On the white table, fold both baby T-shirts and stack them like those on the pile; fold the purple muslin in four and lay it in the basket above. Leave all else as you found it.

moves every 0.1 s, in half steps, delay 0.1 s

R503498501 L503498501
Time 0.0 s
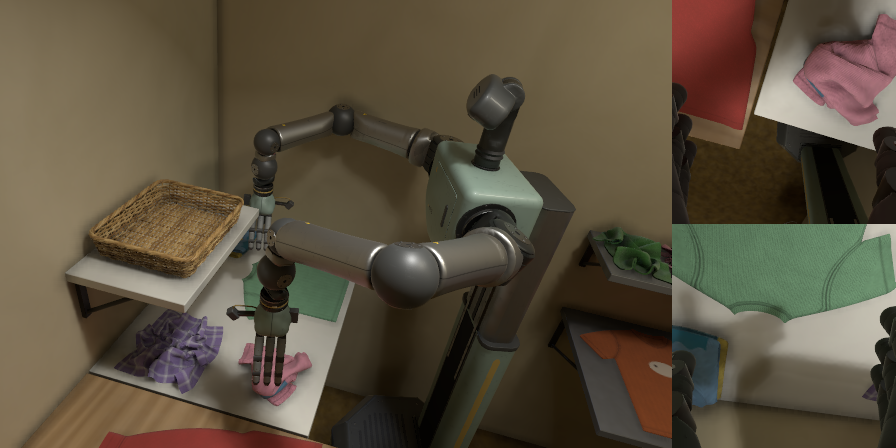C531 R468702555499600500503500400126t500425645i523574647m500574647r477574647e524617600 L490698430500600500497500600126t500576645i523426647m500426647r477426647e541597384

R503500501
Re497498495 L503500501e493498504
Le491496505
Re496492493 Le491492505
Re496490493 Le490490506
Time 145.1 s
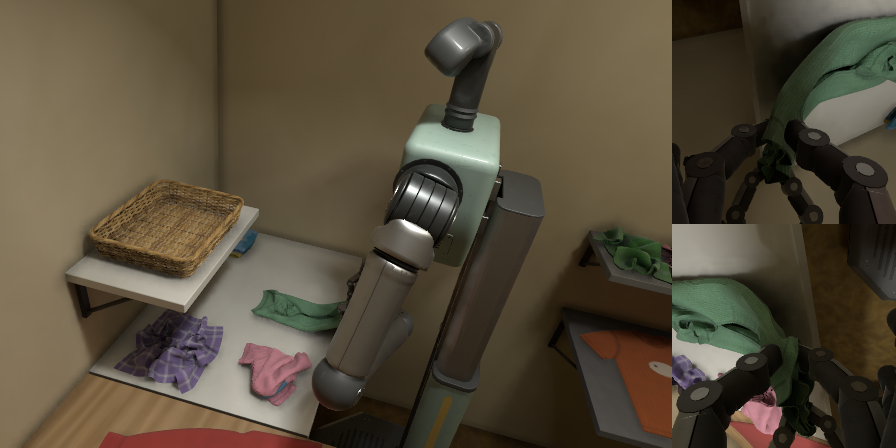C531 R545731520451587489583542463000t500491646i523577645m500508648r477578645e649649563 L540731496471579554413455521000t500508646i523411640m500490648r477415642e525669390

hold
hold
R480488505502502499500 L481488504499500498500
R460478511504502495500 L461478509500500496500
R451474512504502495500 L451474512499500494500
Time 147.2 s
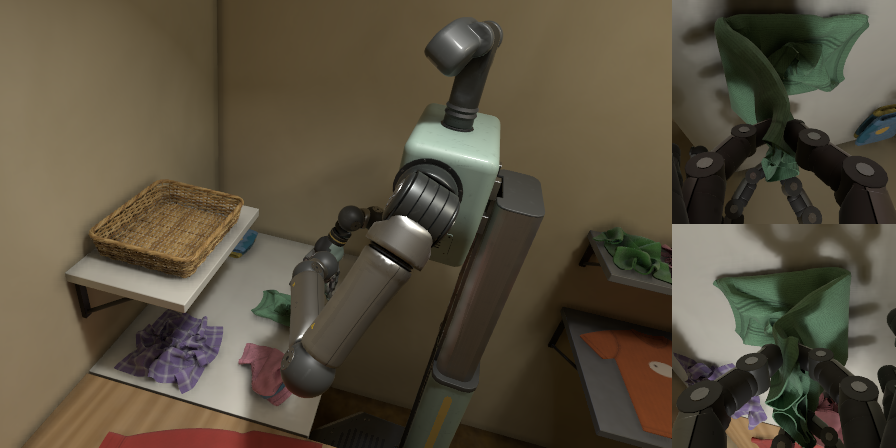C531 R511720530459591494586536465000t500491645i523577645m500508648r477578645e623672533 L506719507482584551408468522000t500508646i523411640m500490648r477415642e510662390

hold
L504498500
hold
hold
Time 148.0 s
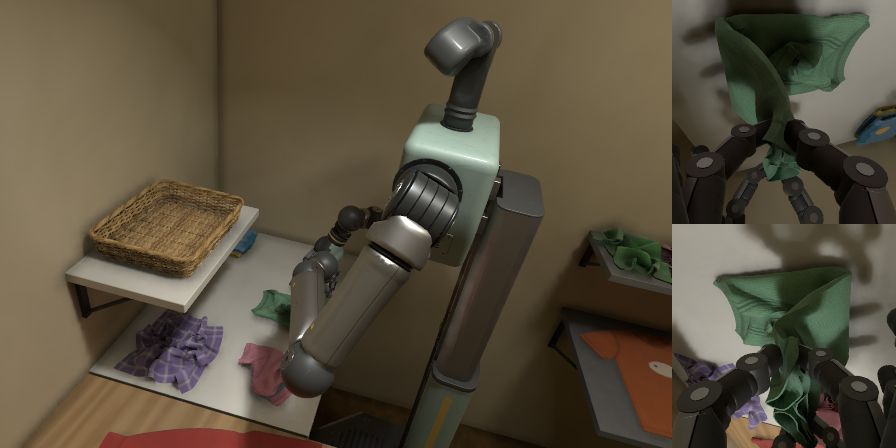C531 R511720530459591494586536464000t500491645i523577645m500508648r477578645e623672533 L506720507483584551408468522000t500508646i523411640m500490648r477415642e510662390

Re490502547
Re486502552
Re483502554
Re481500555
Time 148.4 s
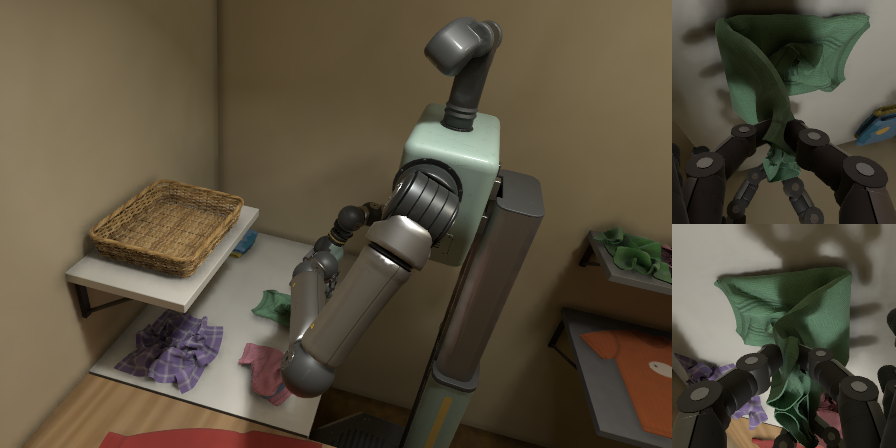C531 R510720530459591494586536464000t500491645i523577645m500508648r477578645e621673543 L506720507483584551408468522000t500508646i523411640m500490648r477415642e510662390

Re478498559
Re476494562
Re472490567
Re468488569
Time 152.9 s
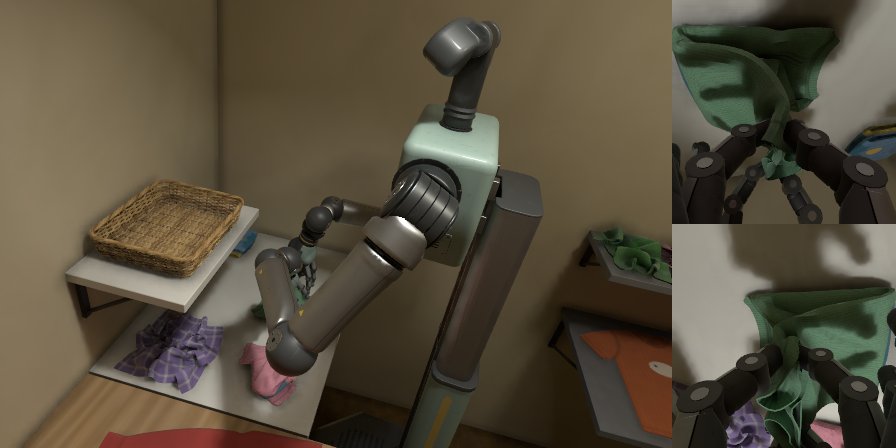C531 R493725535469595504590531470000t500491645i523577645m500508649r477578645e592678549 L488725512491587549405477523000t500508646i523411640m500490648r477415642e503661400

hold
R484512505501496495500 L484512505500500496500
R467524510500492488500 L468524509499498494500
R459528512498492485500e436502461 L460528511499498494500
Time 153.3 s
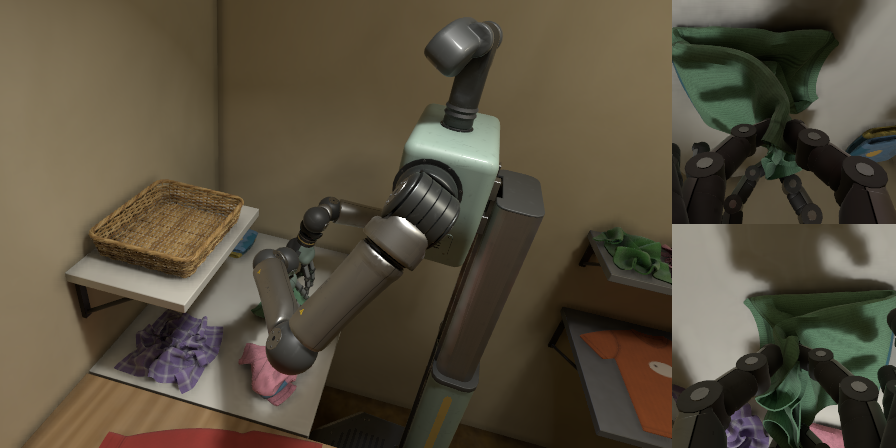C531 R491727536472596503592528472000t500491645i523577645m500508649r477578645e590679548 L486727513492587549405479523000t500508646i523411640m500490648r477415642e502661401

R460526511499492487500e441498474 L462528510499500494500
R468526509500494488500 L468528509498500492500
R477528509499498491500 L477530509498500492500
R479530508499498491500 L479528508499500494500
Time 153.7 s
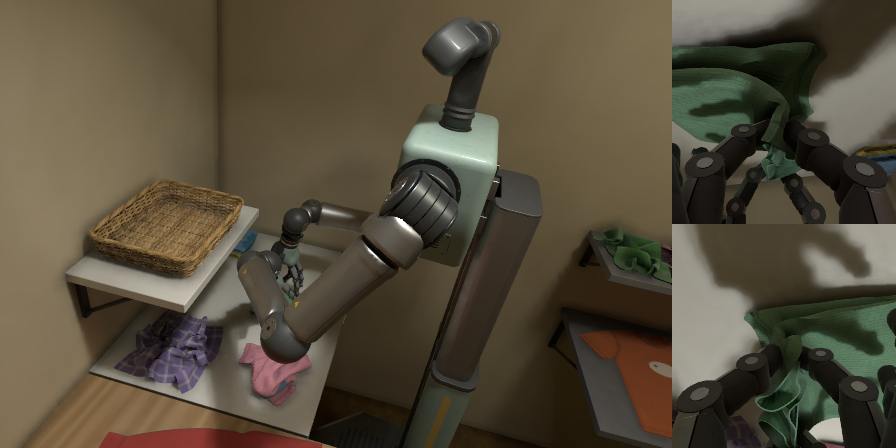C531 R483734538481598501595518476000t500491645i523577645m500508649r477578645e577679543 L478734515497588547404485523000t500508646i523411640m500490648r477415642e499661407

R480528509499498491500 L481528507499500494500
R487516505 L488516503
hold
hold
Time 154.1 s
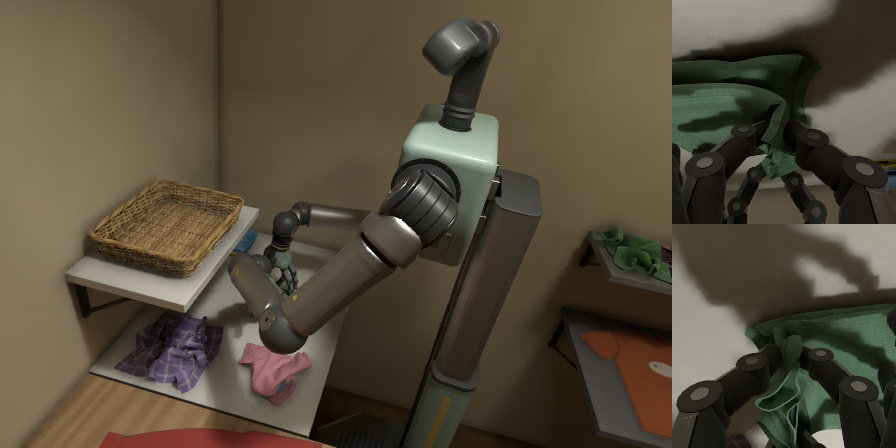C531 R479739539486599500596514477000t500491645i523577645m500508649r477578645e570677546 L474739516501588547403488523000t500507646i523411640m500490648r477415642e498660412

L503498498
hold
hold
hold
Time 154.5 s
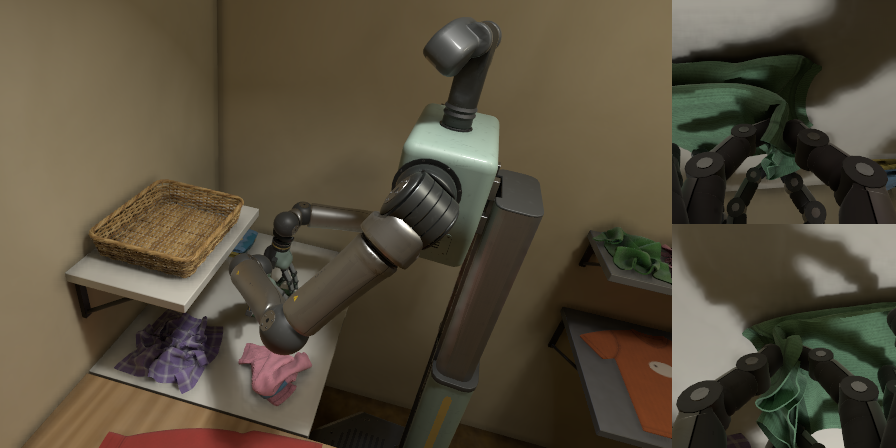C531 R479738539486599501596514477000t500491645i523577645m500508649r477578645e570677546 L475739516500588547403488523000t500507646i523411640m500490648r477415642e498660412

L501498502
hold
L502498499
hold
hold
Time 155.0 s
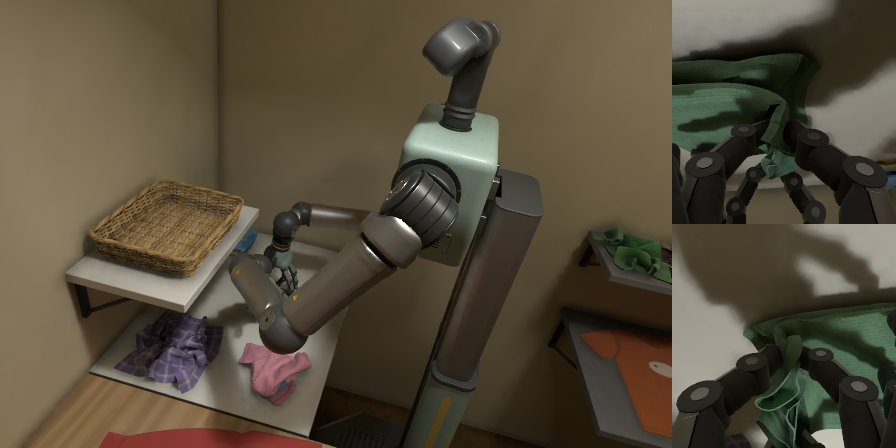C531 R479738539486599501596514477000t500491645i523577645m500508649r477578645e570677546 L475739516500588547403488523000t500507646i523411640m500490648r477415642e498660412

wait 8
Rt500503496
Rt500484501
Rt500473505
Rt500473502
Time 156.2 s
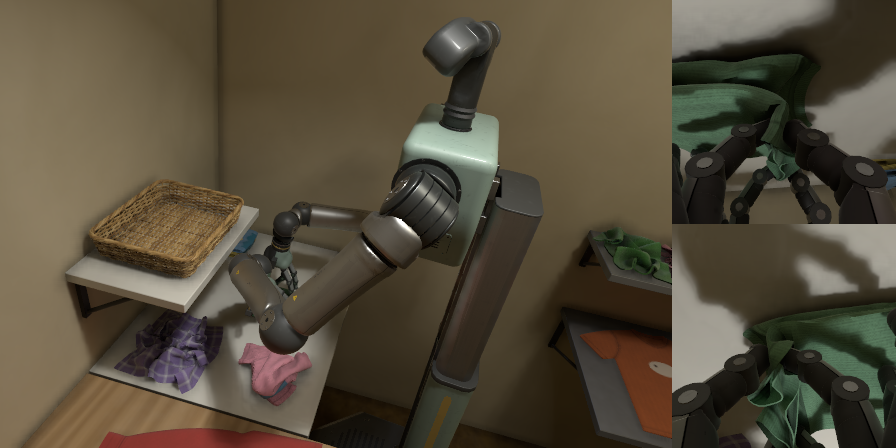C531 R479738539486599501596514477000t500476647i523577645m500493643r477578645e570677546 L474739516500588547403488523000t500507646i523411640m500490648r477415642e498660412

Rt500473499m500477476
Rt500476496
Rt500482496
hold
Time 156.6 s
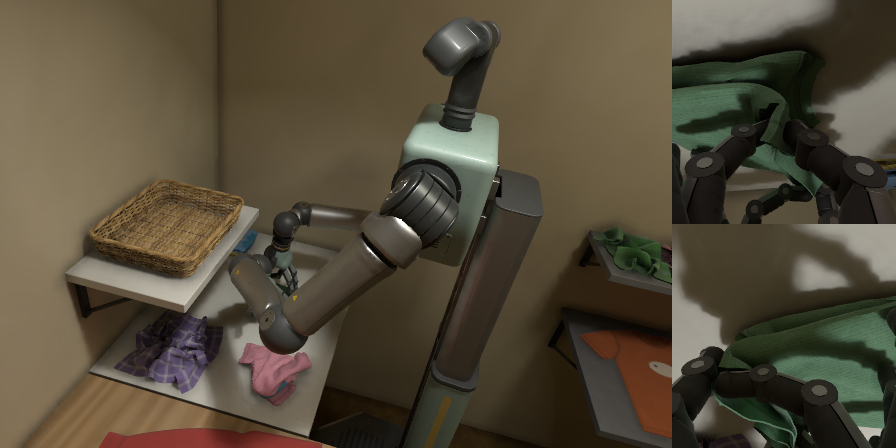C531 R479738539486599501596514477003t500444647i523577645m500465617r477578645e570677546 L474739516500588547403488523000t500507646i523411640m500490648r477415642e498660412

hold
Rt500498499
hold
hold
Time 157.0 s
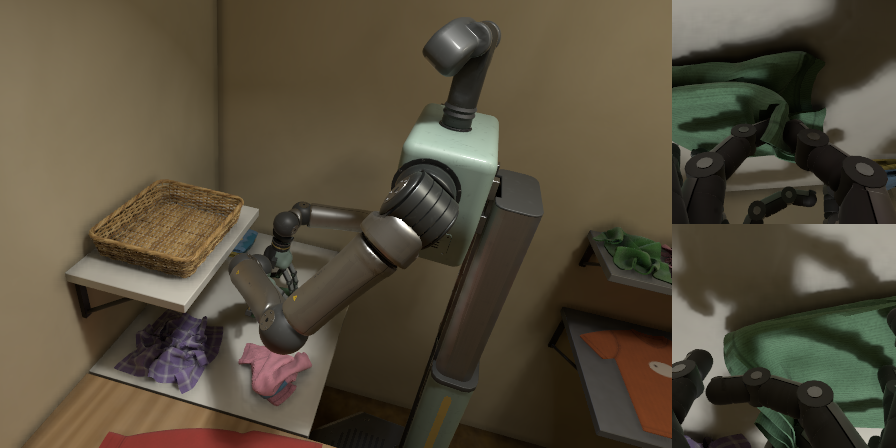C531 R479738539486599501596514477007t500438645i523577645m500463614r477578645e570677546 L474739516500588547403488523000t500507646i523411640m500490648r477415642e498660412

hold
Lt500495495
Lt500515500
Lt500527505
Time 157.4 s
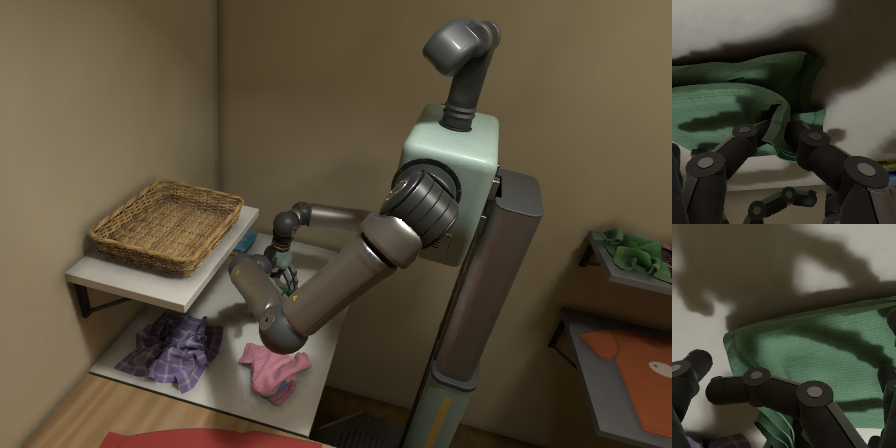C531 R479738539486599501596514477008t500438644i523577645m500463614r477578645e570677546 L474739516500588547403488523000t500511646i523411640m500493648r477415642e498660412

Rt500501500 Lt500527503
Rt500502500 Lt500527500
Rt500503500 Lt500523497
Lt500519496
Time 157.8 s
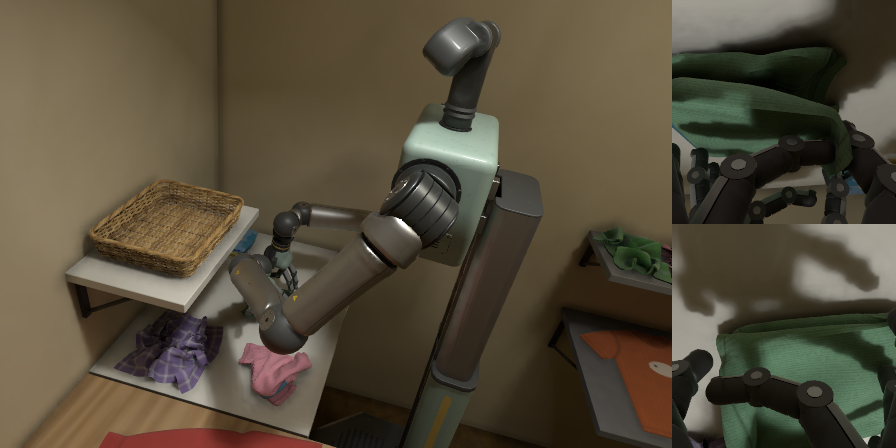C531 R479738539486599501596514477007t500438645i523577645m500463614r477578645e570677546 L474739516500588547403488523002t500548649i523411640m500528623r477415642e498660412

Rt500500501
Rt500499500
Lt500503499
Rt500501500 Lt500501499
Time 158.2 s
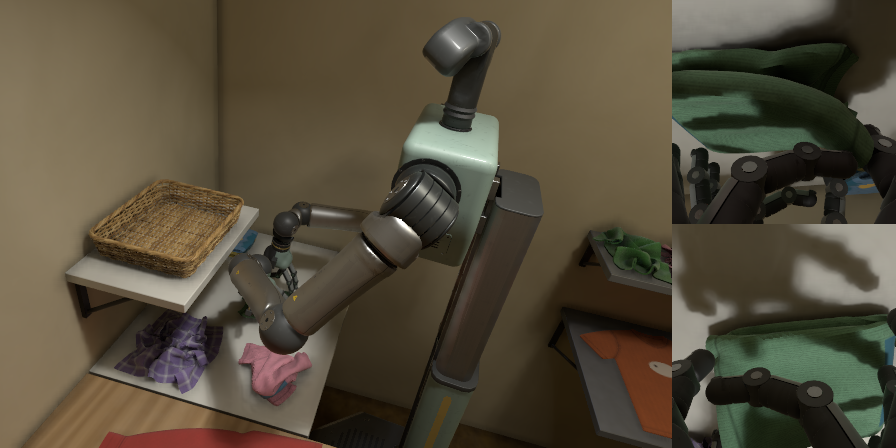C531 R479738539486599501596514477006t500439645i523577645m500463614r477578645e570677546 L474739516500588547403488523009t500562646i523411640m500535616r477415642e498660412

Rt500502500
hold
hold
Rt500502500
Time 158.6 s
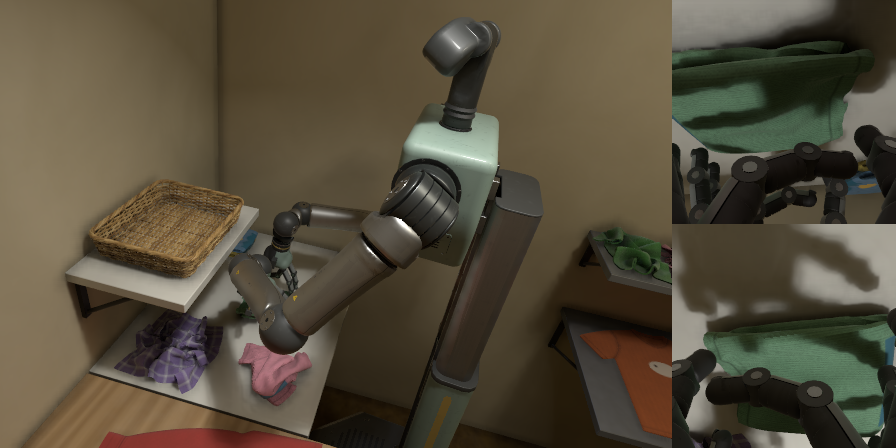C531 R479738539486599501596514477005t500441645i523577645m500463614r477578645e570677546 L474739516500588547403488523009t500562645i523411640m500535615r477415642e498660412

hold
Lt500499500
Lt500498500
Lt500497500
hold
R503490494499498505500t500515502i500525484m500533525r500524484 L510480490500500504500t500506500i500486489m500466524r500482487
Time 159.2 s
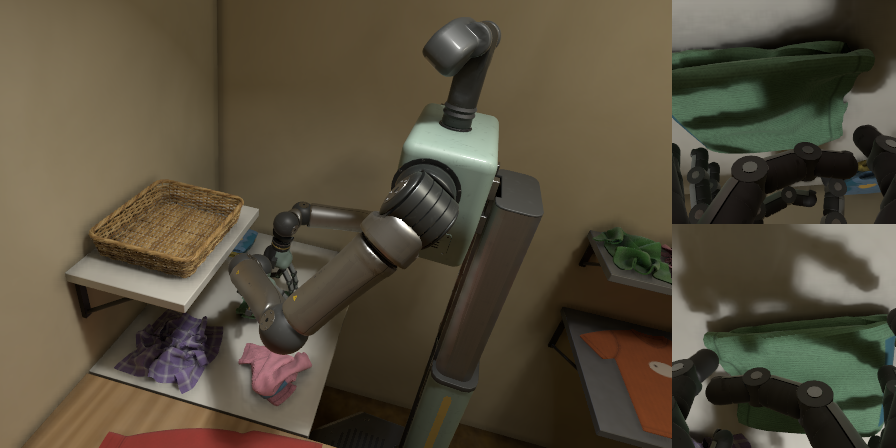C531 R479738539486599501596514477003t500443645i523577645m500463614r477578645e570677546 L474739516500588547403488523007t500560645i523411640m500535615r477415642e498660412

R507474480499498514500t500513501m500575532 L522452471500500512500t500503500m500432531
R511460471499498522500t500508501i500518489m500570528r500518488 L532430459498500517500t500499500
R513456467500500523500t500502500i500508494m500548511r500508494 L536424454498500517500t500494500
R512458468498500524500t500501499m500525501r500503498 L531440445497500515500t500496500
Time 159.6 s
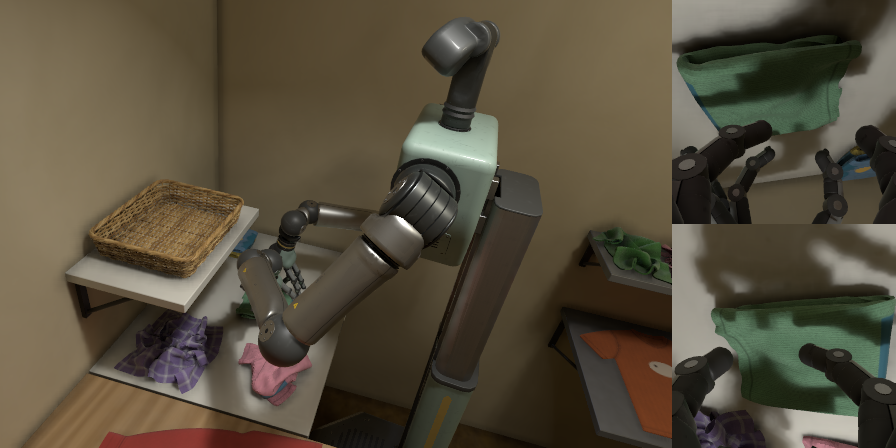C531 R480733535475597500594524478056t500453646i523601631m500526647r477600631e576678548 L479728510492588546405480523067t500562645i523398630m500477646r477399630e499659404

R508460470497498523500 L521468428493498511500t500496499
R508468477498498517500t500504498 L517486414489496509500t500493499
R505484488 L514490409488496507500t500491499
Rm500501500 L516490408488496507500t500489500
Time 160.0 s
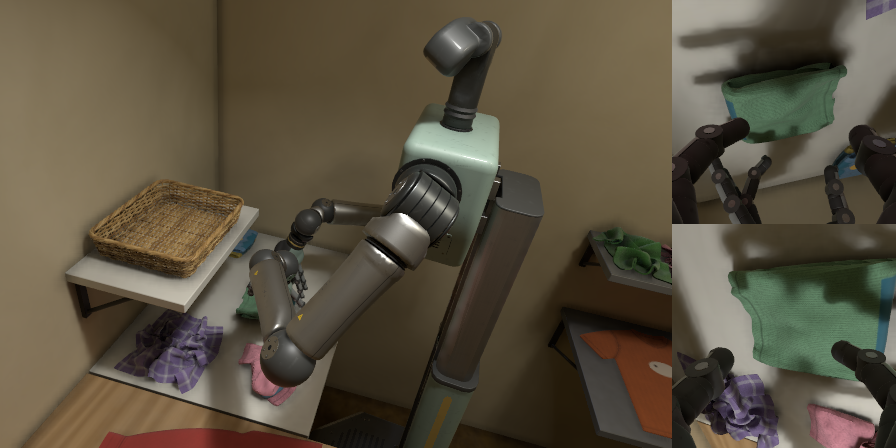C531 R482725529462592499590537479070t500454645i523602630m500543647r477603629e584676558 L483721494484590541406473522071t500556645i523397629m500467646r477398629e501655390

L516490408488496507500t500488500
L518490407489496509500t500488500
L517490409491496508500t500488500
L519490408488496507500t500497500m500501500
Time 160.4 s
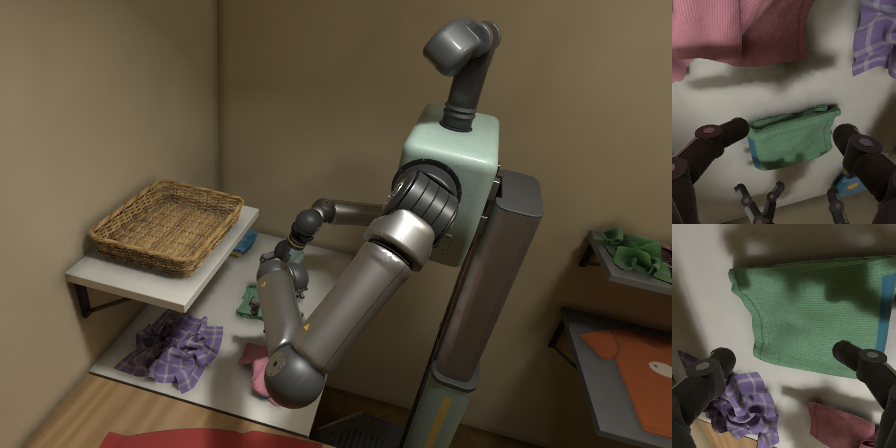C531 R482725529462592499590537478070t500455645i523602630m500543647r477602629e585676558 L487719474478592533407470522059t500544645i523397629m500467646r477398629e505648375

L517490409488496507500t500494500i500501501m500512498r500502502
L518490411488496507500t500499500i500500499m500499500r500500499
L517490409489496509500t500496500m500497501
L514492432492498507500t500496500m500494501
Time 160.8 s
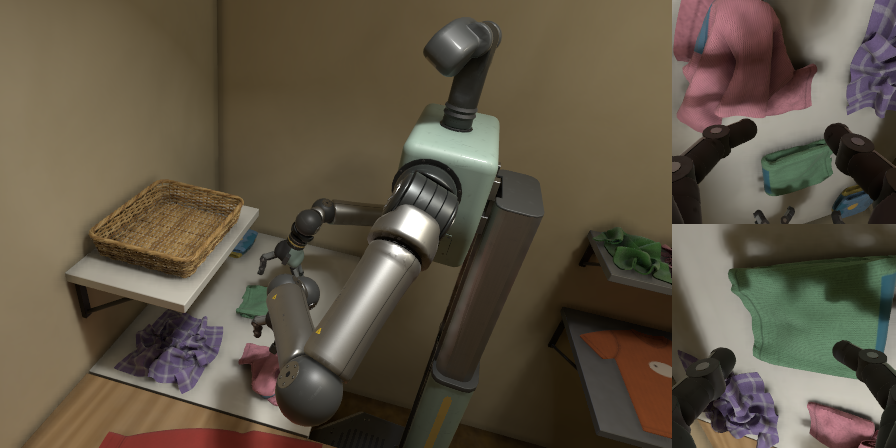C531 R482725529462592499590537478070t500455645i523602630m500543647r477602629e585676558 L490717454472593524408467522050t500539645i523399630m500471646r477399631e510638361

L509496467i500498498r500496496
L503498494i500498498r500496496
hold
hold
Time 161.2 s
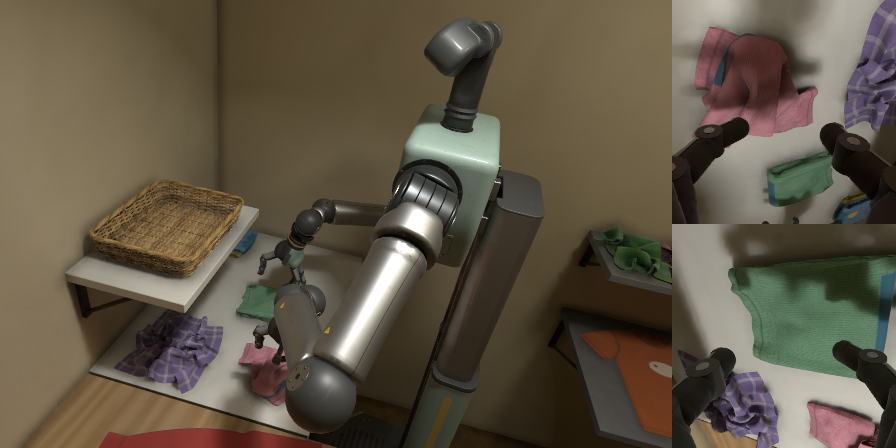C531 R482725529462592499590537478070t500455645i523602630m500543647r477602629e585676558 L491716447470593522409465522051t500535645i523402633m500467647r477401632e514630354

Li500498498
hold
Li500495495r500496496
R503498501
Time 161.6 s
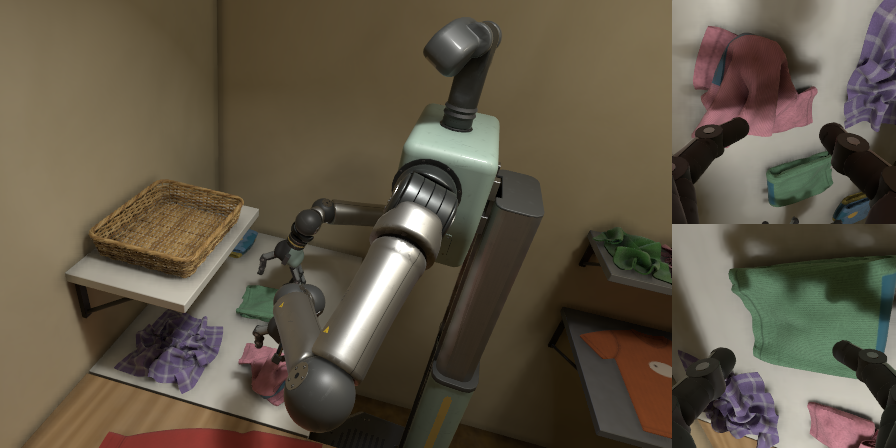C531 R482725529462592499590537478070t500455645i523602630m500543647r477602629e585676558 L491716447470593522409465522050t500535645i523403634m500467647r477401633e513630354

Li500494495
R503498501 Lr500496496
Li500497497
Li500498498
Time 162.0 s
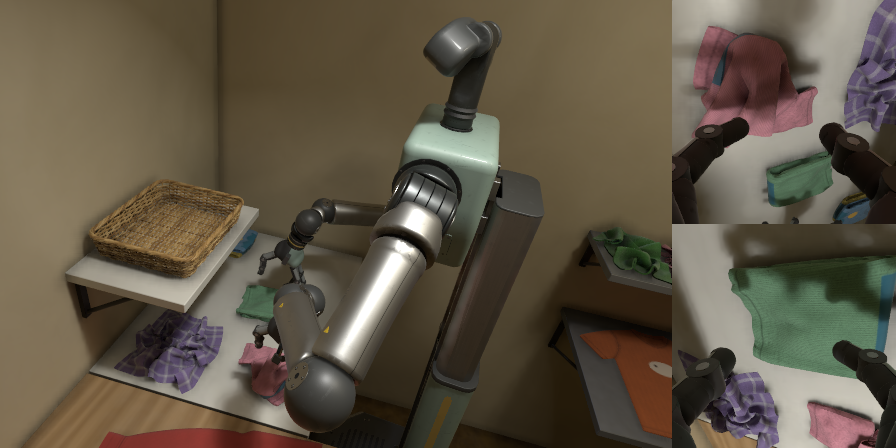C531 R482725529462592499590537478070t500455645i523602630m500543647r477602629e585676558 L491716447470593522409466522050t500535645i523399630m500467647r477402633e513630354

R501498502 Lr500496496 B499500499
R497498502 B498500498
R493498500498498501500 B497501497
R490498499 B495501496
